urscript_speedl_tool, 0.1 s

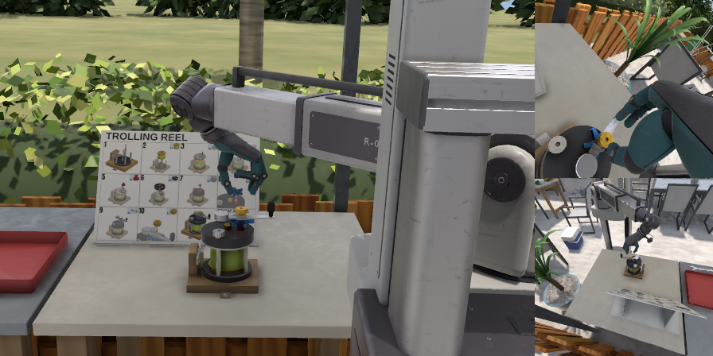R -44 403 1256, 0 100 0, 96 0 28, 32, tips 15 24 122, 24 71 123, 6 71 123, -9 31 79, -18 32 70. Base. Camera 621, 1 29 96, 100 -3 0

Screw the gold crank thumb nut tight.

speedl(in_tool([-0.031, 0.019, -0.059, -0.09, 0.06, -0.52]), a=5)
rq_move(166)
set_thumb([0.000, 0.000, 0.000])
set_index([0.000, 0.000, 0.000])
set_middle([0.000, 0.000, 0.000])
set_ring([0.000, 0.000, 0.000])
set_little([0.000, 0.000, 0.000])
set_base([0.000, 0.000, 0.00])
